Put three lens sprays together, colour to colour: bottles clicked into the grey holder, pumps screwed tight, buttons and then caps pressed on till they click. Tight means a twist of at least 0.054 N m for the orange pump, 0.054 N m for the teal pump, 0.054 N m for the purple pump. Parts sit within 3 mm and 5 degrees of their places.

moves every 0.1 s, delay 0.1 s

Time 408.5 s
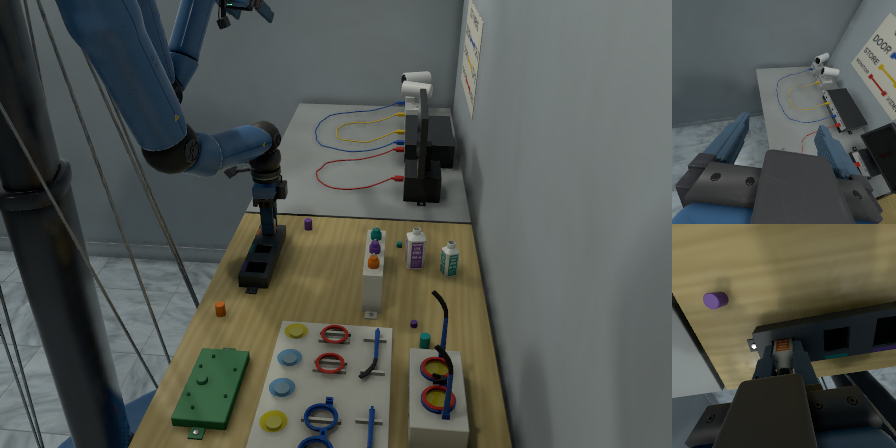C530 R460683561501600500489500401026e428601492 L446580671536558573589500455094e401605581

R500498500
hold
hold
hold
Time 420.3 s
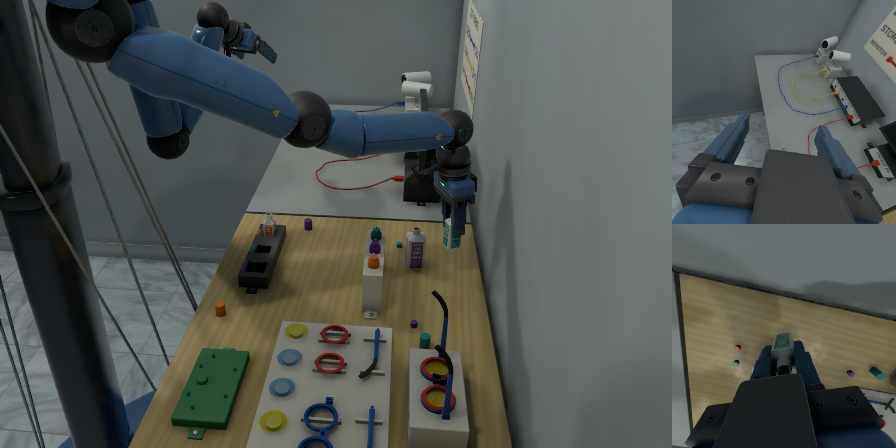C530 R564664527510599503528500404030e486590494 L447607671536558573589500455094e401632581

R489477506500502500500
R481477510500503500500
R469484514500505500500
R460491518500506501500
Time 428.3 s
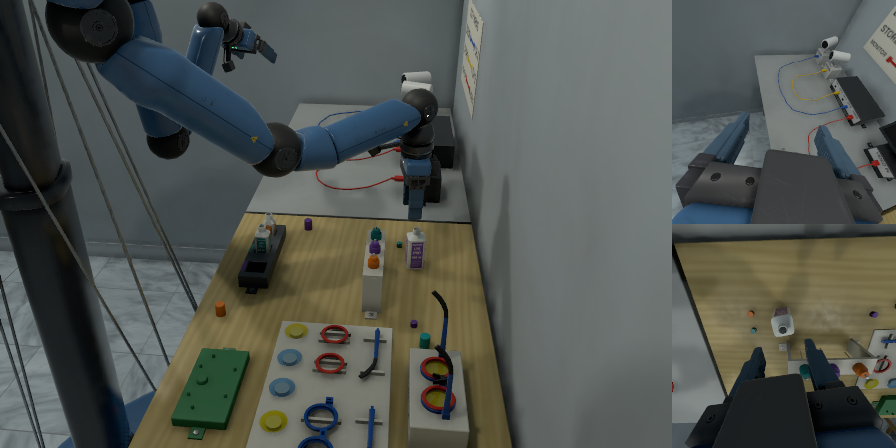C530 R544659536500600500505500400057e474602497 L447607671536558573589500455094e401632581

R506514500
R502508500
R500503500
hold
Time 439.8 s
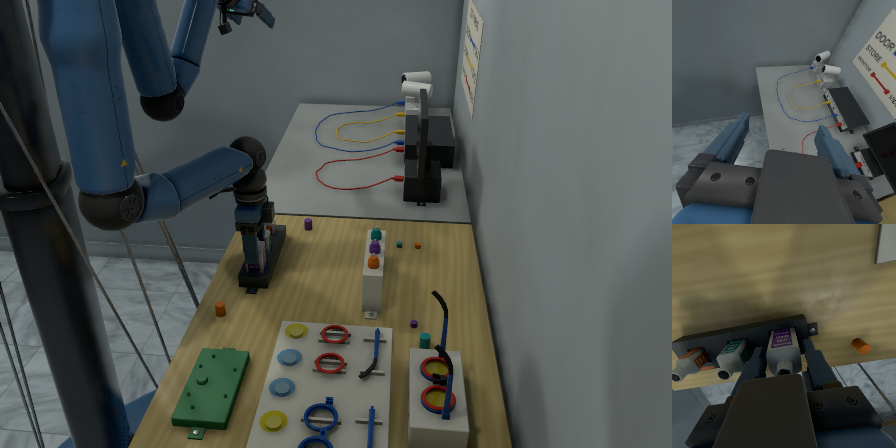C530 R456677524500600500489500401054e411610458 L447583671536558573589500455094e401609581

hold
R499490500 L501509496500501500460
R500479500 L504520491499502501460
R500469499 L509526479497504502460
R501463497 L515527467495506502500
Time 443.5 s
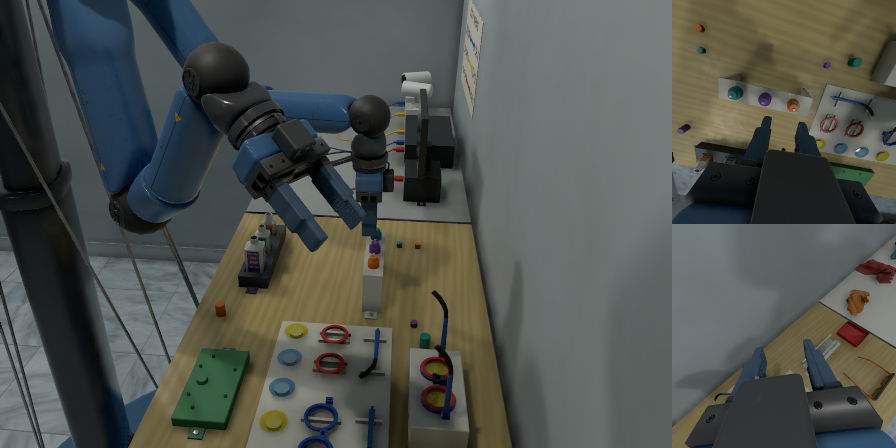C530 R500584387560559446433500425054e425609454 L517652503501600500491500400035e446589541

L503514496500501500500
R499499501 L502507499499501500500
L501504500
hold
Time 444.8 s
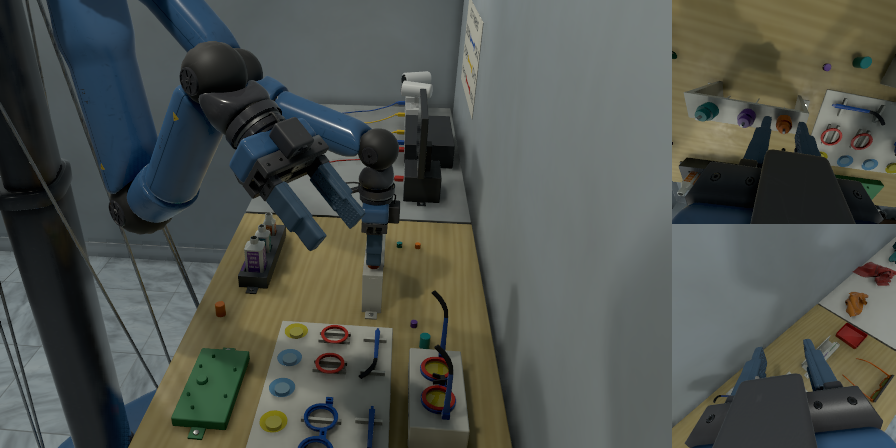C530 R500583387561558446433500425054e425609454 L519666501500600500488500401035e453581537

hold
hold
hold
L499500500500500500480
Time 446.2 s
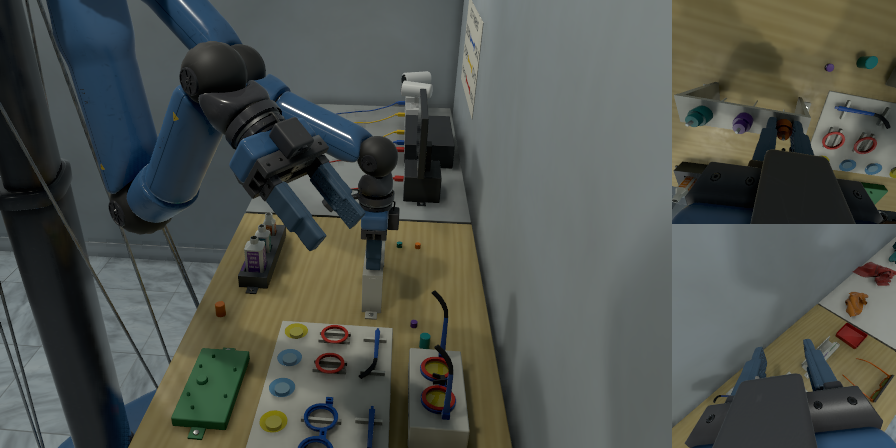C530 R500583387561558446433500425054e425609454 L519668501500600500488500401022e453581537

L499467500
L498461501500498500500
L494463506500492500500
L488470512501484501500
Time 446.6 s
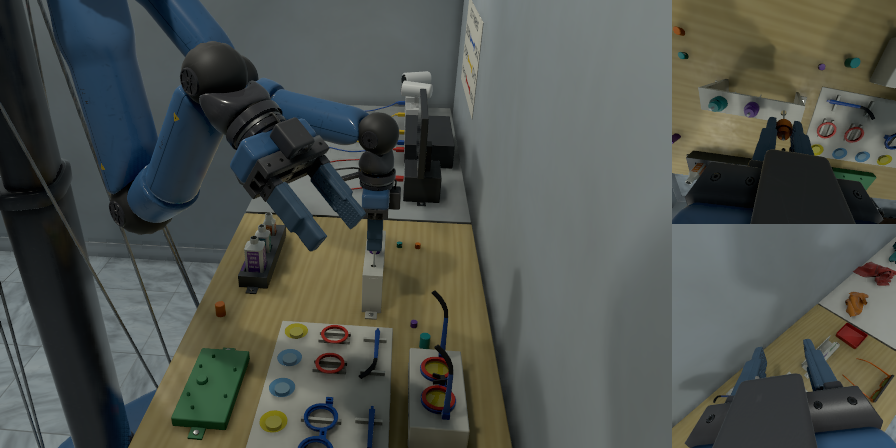C530 R500583387561558446433500425054e425609454 L519653501501600500491500400022e448587540

L480477520501473501500
L473483528500462500500
L467490535500453500500
L463494539500447501500
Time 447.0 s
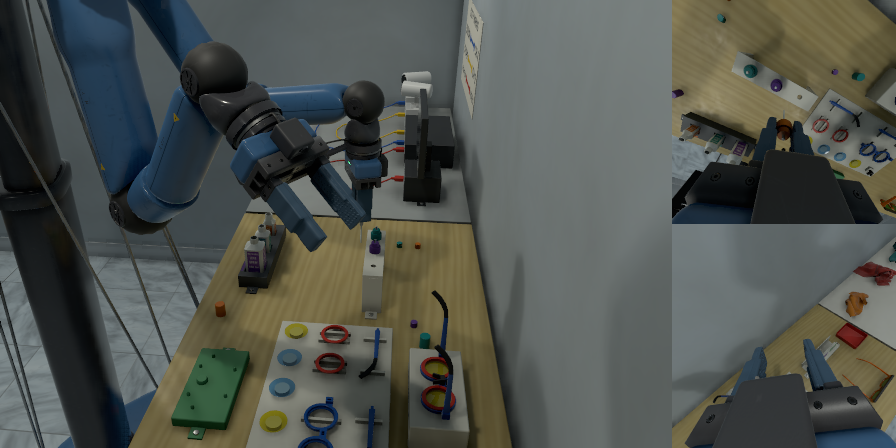C530 R500583386561558446433500425054e425609454 L509643511501600500537499407022e436597548

L461498540500445501500
R500499500500501500500 L461501540500445501500
L461502540501445501500
R500500500 L461502540501444501500
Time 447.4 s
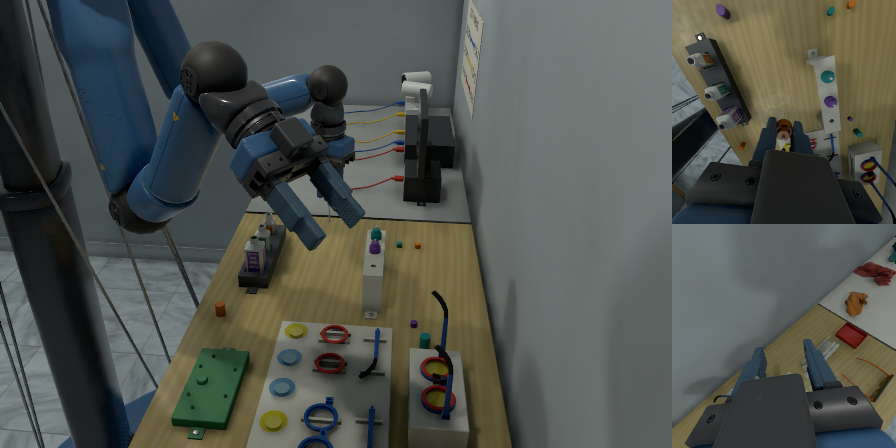C530 R500583387560558445433500426054e425609454 L492642528500600499593499464022e419606559

L461502540500444500500
L461502540500445500500
L461505539501446501500
L463509537501448501500
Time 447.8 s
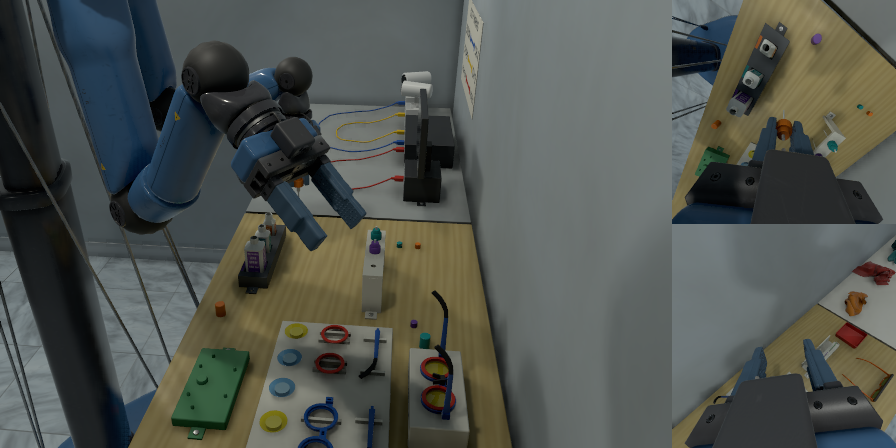C530 R500583387560558445433500426054e425609454 L478643544501600499593500536022e404609566

L468514533500454500500
L474518527500463500500
L482521518501475501500
L490521510501485500500
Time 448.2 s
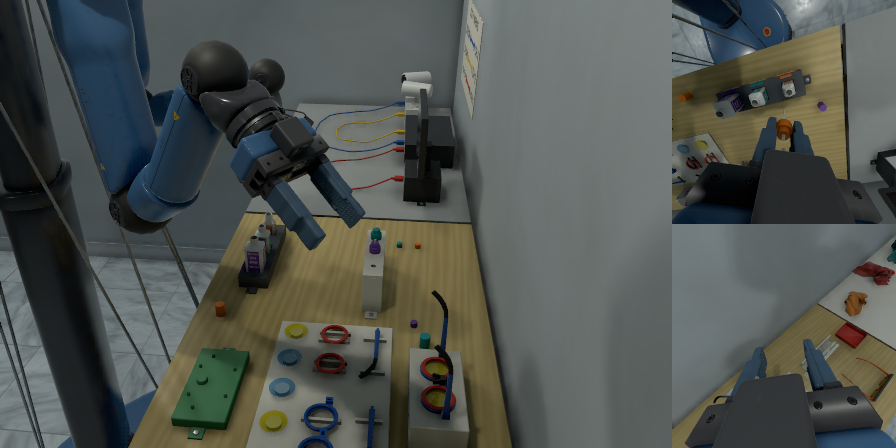C530 R500583387560558445433500426054e425609454 L462650559500600499544501590022e384609570

L496515504500493500500
L499508501
L500503500
hold
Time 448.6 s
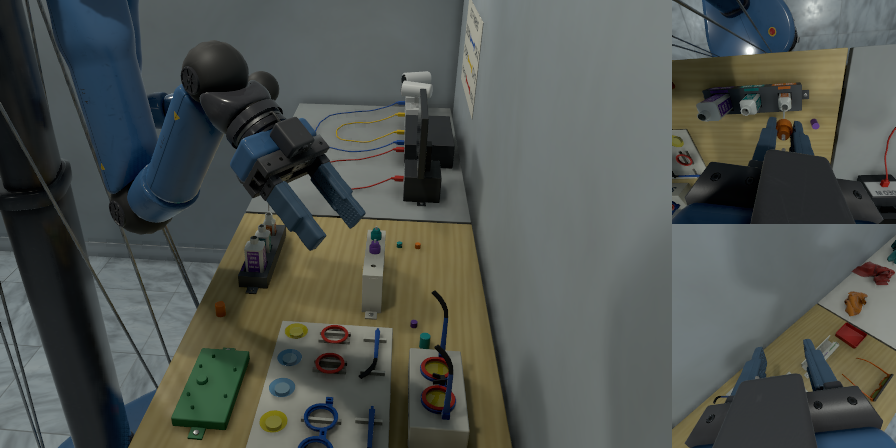C530 R500583387560558445433500426054e425609454 L461656561500600500535500594022e382609571

hold
hold
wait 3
L500511501
L499522502
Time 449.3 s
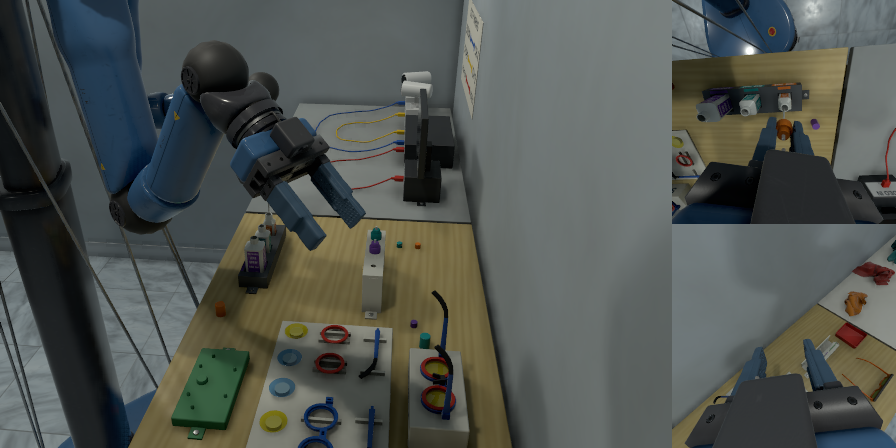C530 R500583387560558445433500426054e425609454 L461656561500600500536500593022e382609571

L499528501
L499528500
L499523500
L500516500
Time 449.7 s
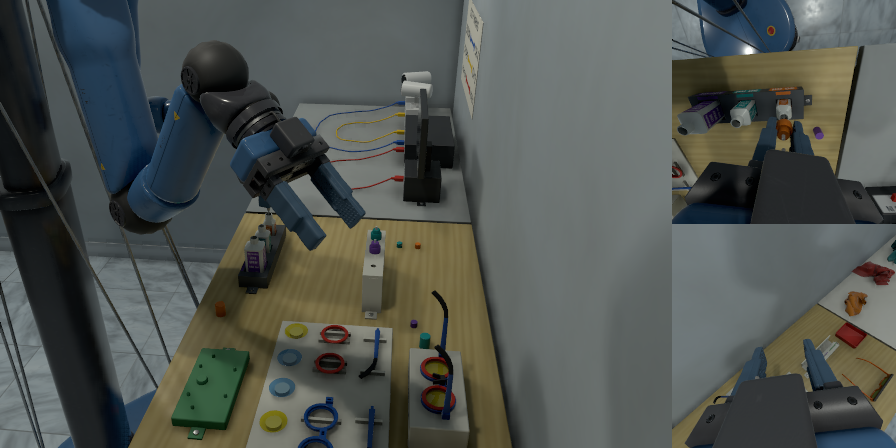C530 R500583387560558445433500426054e425609454 L460668561499600500536500593022e381609571

L500512500
L500509500
L500505500
hold
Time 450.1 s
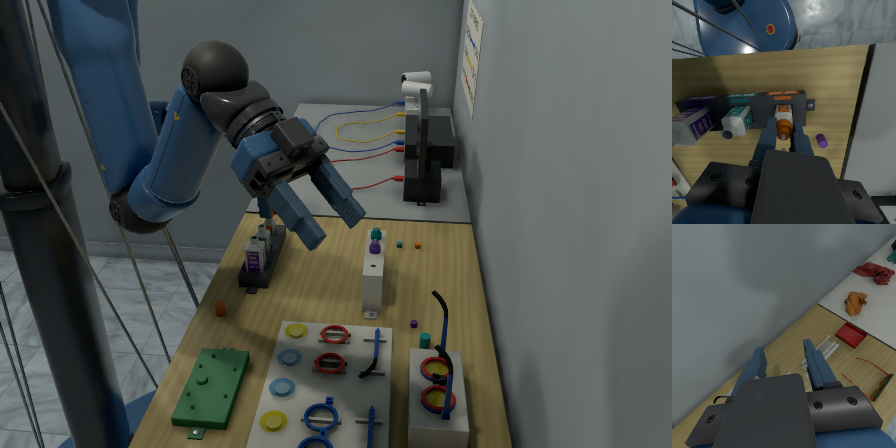C530 R500583386560558445433500426054e425609454 L460673561500600500536500593022e381609571

hold
hold
L500502501500523500500
L500502500500546500500
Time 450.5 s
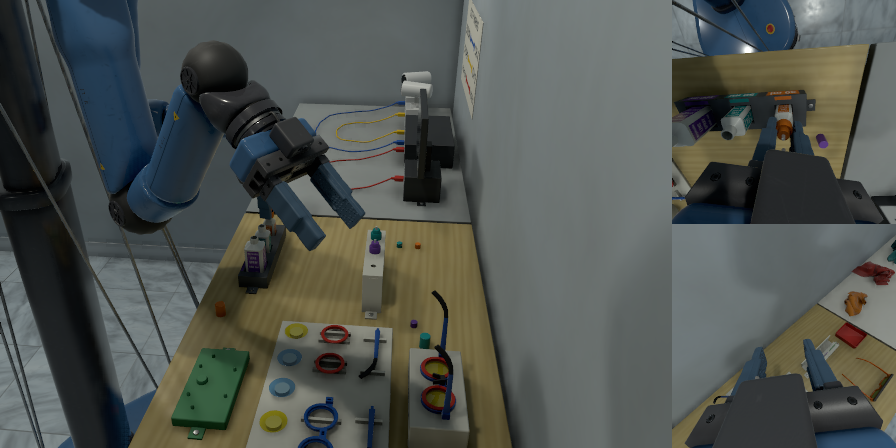C530 R500583386560558445433500426054e425609454 L460673561500600500548500588022e381609571

L500502500500554500500
L500502500500555500500
L500502500500555500500
L500502500500555500500
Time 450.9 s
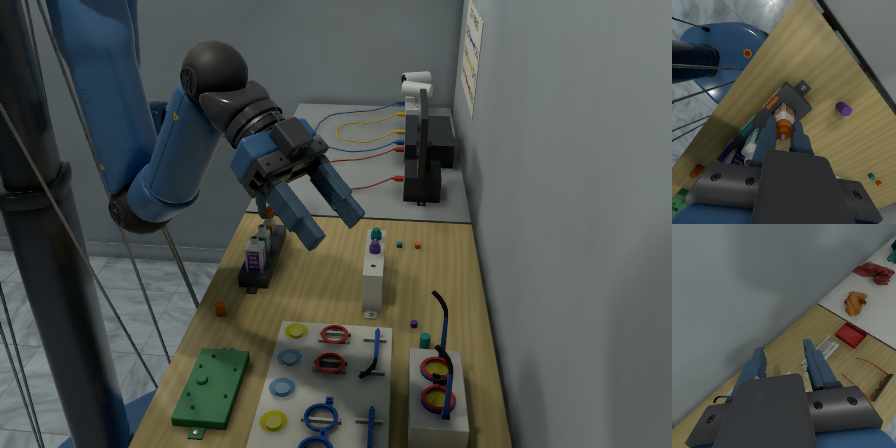C530 R500583387560558445433500426054e425609454 L460673561500600500597500525022e381609571

L500502500500555500500
L499502500500554500500
L499502500500555500500
L499502500500555500500
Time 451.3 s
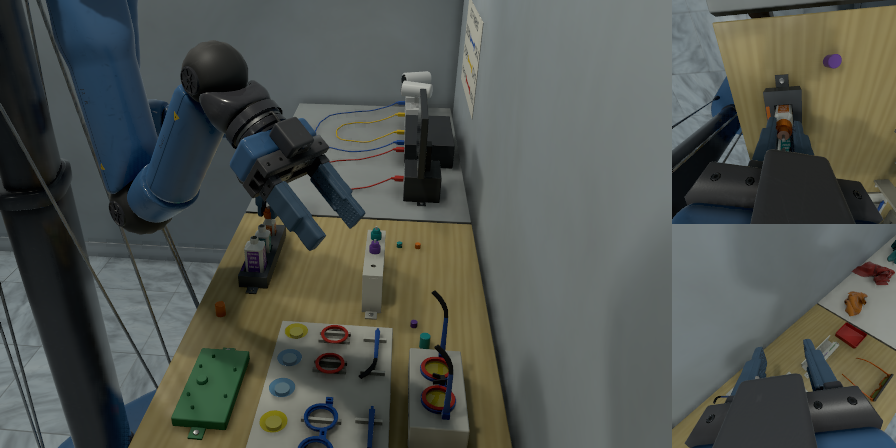C530 R500583387560558445433500426054e425609454 L460673561500600500589500455022e381609571

L499502501500555500500
L499502501500555501500
L500502500500555501500
L500502500500555500500
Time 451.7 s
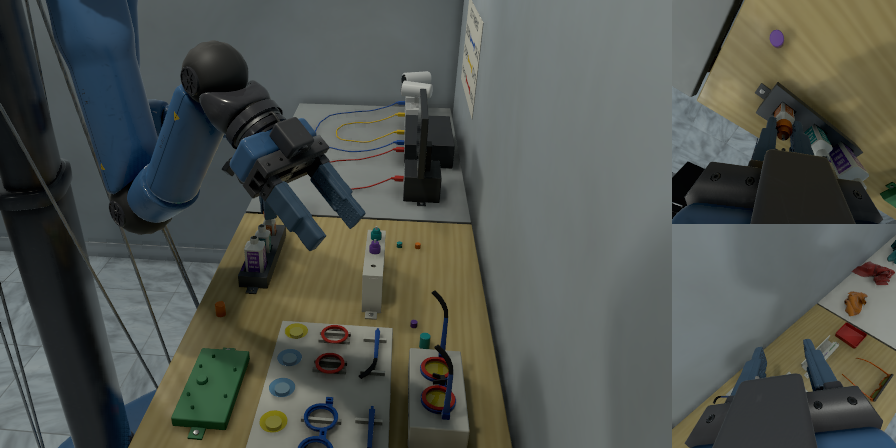C530 R500583386560558445433500426054e425609454 L460673561500600500516500401022e381609571

L499502501500555500500
L499502501500555500500
L499502501500555500500
L500502501500555500500
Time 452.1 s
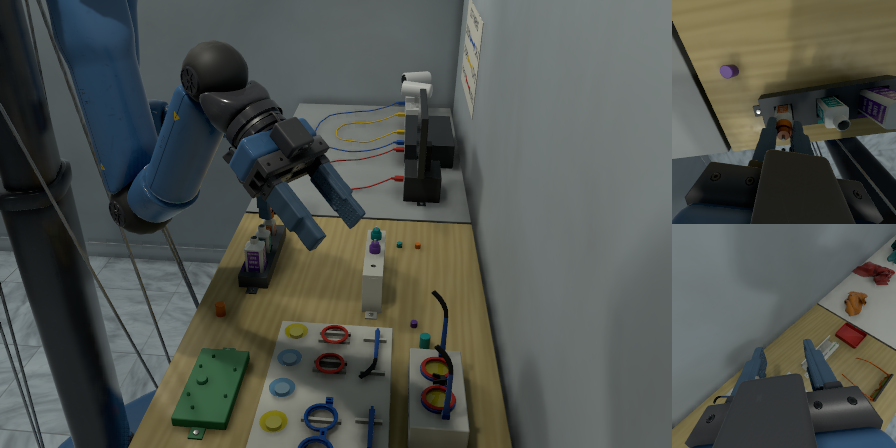C530 R500583386560558445433500426054e425609454 L460673561501600500438500421022e381609571

L500502501501555500500
L500502501501555500500
L500501501500555500500
L500501501500555500500
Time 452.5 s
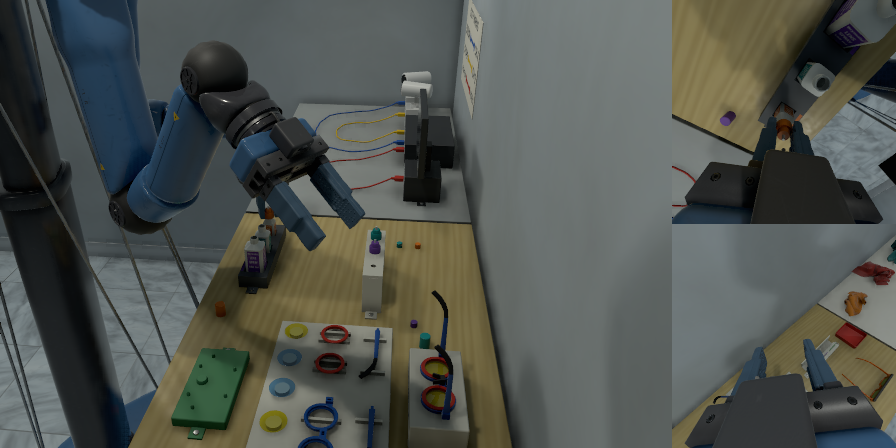C530 R500583386560558445433500426054e425609454 L460673561500600500400500492022e381609571

L500502501500554500500
L500502500501554500500
L500501500501555500500
L500501501500555500500
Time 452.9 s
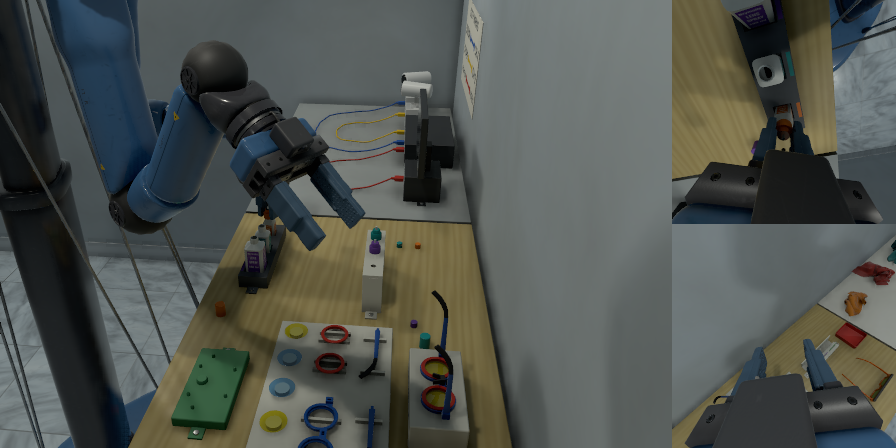C530 R500583386560558445433500426054e425609454 L460674561500600500427500568022e381609571

L500501501500555500500
L500501501500551500500
L500501500500532500500
L500501500500512500500
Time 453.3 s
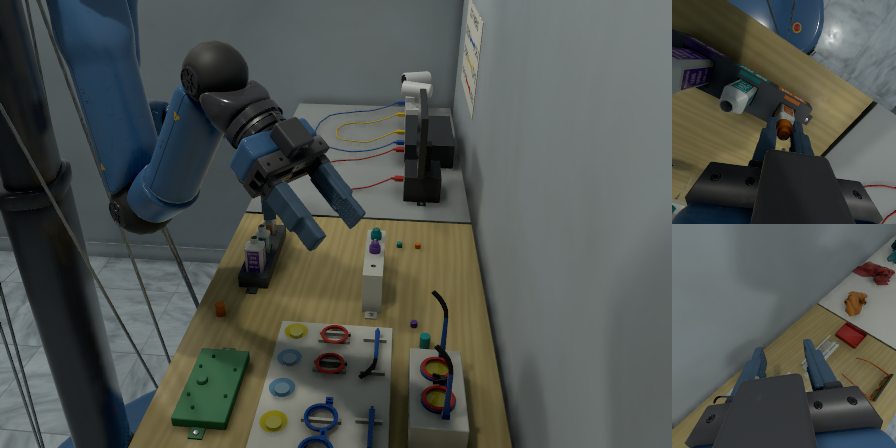C530 R500583386560558445433500426054e425609454 L460674561500600500485500599022e381609571

hold
hold
L500501501500500500510
hold
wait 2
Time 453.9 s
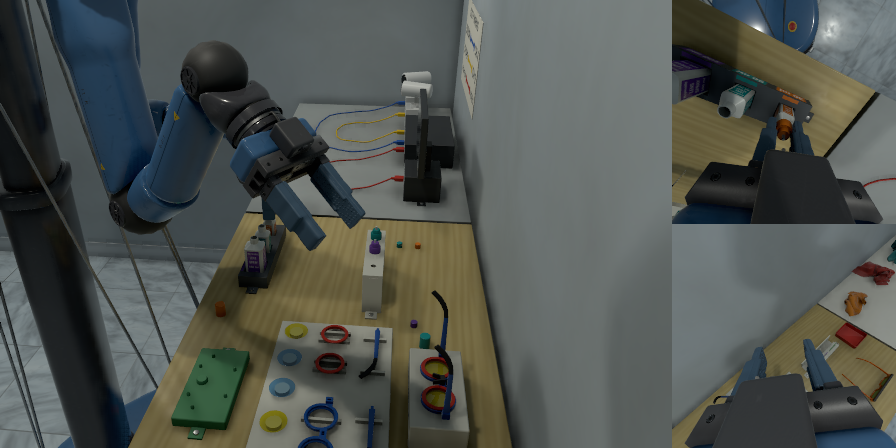C530 R500583386560558445433500426054e425609454 L460674561500600500488500599022e381609571

hold
L500500500
L500500500500496500500
L500499500500477500500
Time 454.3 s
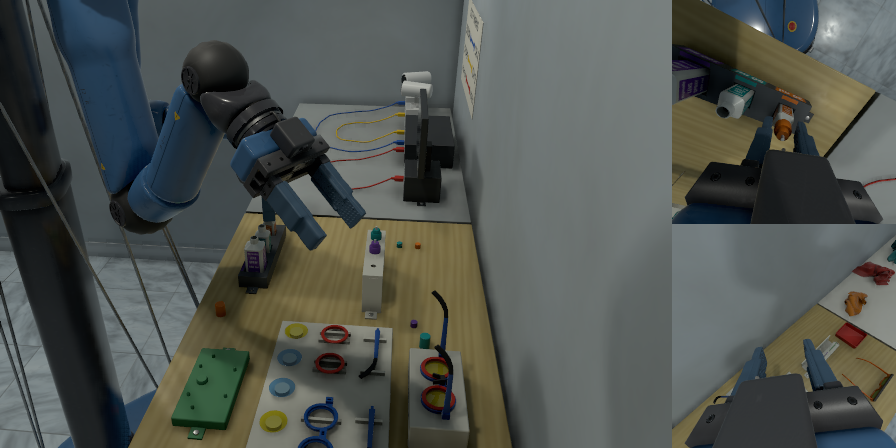C530 R500583387560558445433500426054e425609454 L460674561500600500487500599032e381609571

L500499499500456500500
R500500500 L499500499500447500500
L499500500500446500500
L500499501500446500500
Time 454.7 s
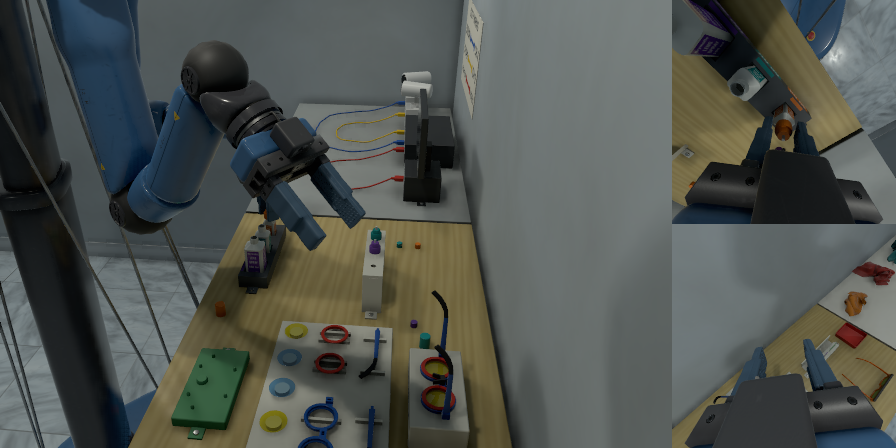C530 R500583386560558445433500426054e425609454 L460674561500600500430500571032e381609571

L500499500500445500500
L500500500500445500500
L500500500500446500500
L500500500500446500500
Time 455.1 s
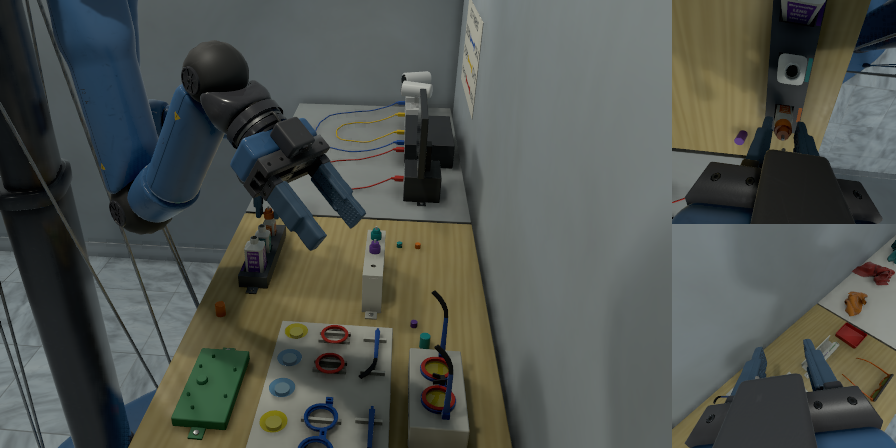C530 R500583387560558445433500426054e425609454 L460674561500600500400500506032e381609571

L500500500500445500500
L500500500500445501500
L500500500500446501500
L500499500500446500500
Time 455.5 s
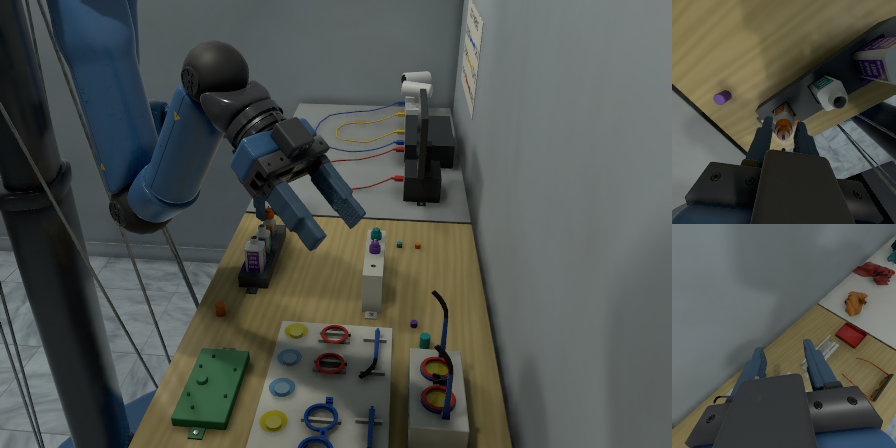C530 R500583387560558445433500426054e425609454 L460674561500600500428500430032e381609571

L500499500500445500500
L500500500500445500500
L500500500500446500500
L500500500500446500500
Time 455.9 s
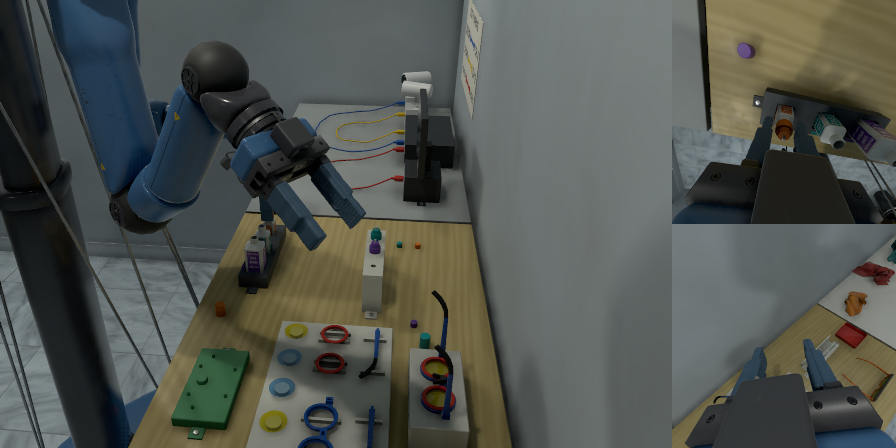C530 R500583387560558445433500426054e425609454 L460674561500600500514500401032e381609571

L500500500500445500500
L500500500500445500500
L500499500500446500500
L500499500500446500500
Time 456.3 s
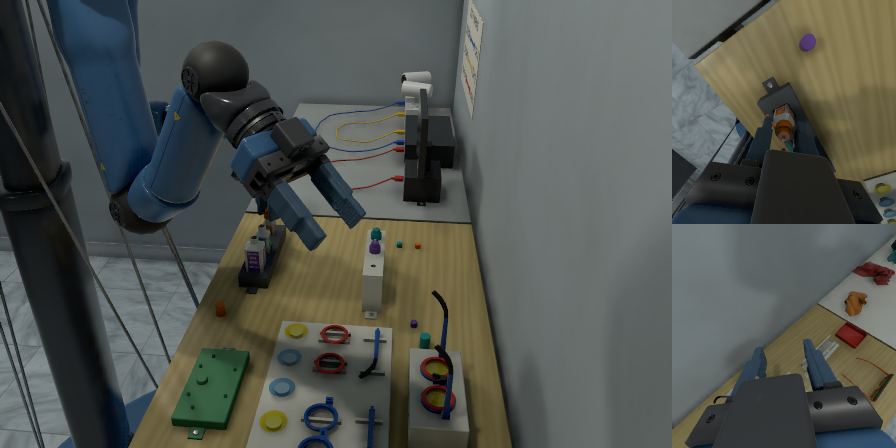C530 R500583387560558445433500426054e425609454 L460674561500600500582500443032e381609571

L500500500500449500500
L500500500500468500500
L500500500500489500500
hold
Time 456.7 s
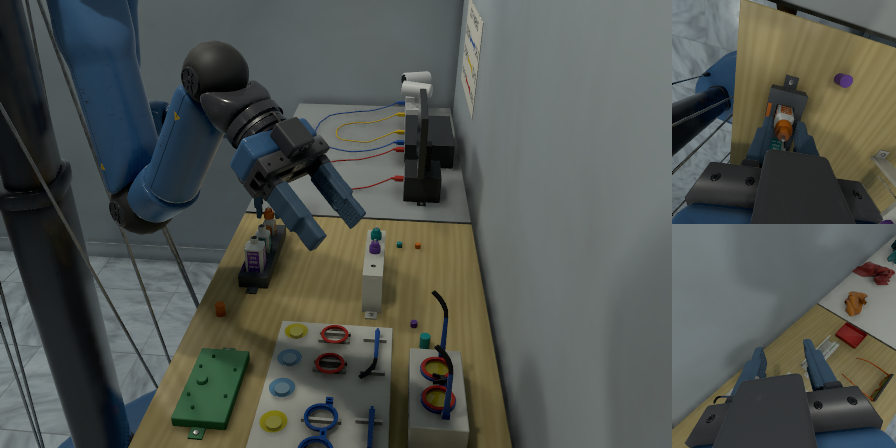C530 R500583387560558445433500426054e425609454 L460674561500600500600500498032e381609571

L499500500500500500487
hold
hold
hold
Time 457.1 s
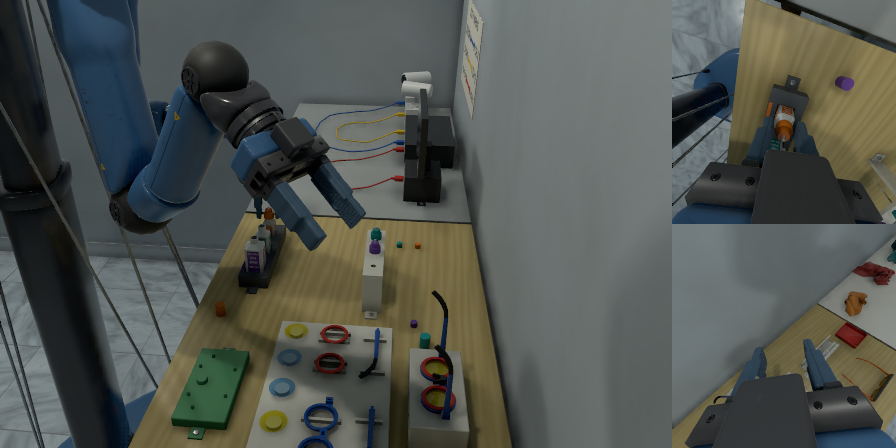C530 R500583387560558445433500426054e425609454 L460674561500600500600500500024e381609571

L500499500500504500500
L500500500500524500500
L500500500500544500500
L500500500500553500500
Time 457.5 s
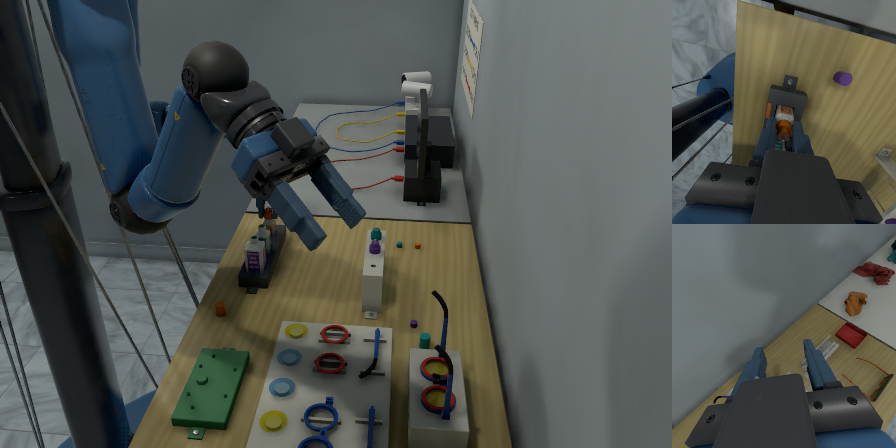C530 R500583387560558445433500426054e425609454 L460674561500600500597500475023e381609571

L500500500500554500500
L499500500500554500500
L499500500500555500500
L499500500500555500500
